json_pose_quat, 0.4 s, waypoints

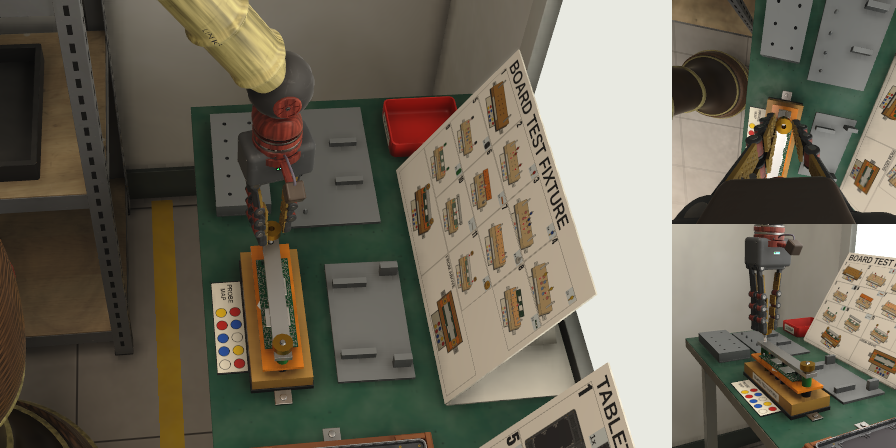R 519 -206 129, -1 1 -100, 95 -30 -1, 25. Camera -51 -949 1386, 41 44 -80, 79 -61 7
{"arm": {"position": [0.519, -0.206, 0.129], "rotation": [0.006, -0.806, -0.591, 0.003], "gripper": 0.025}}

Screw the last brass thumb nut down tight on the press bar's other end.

{"arm": {"position": [0.520, -0.204, 0.127], "rotation": [0.004, -0.805, -0.593, 0.003], "gripper": 0.000}}
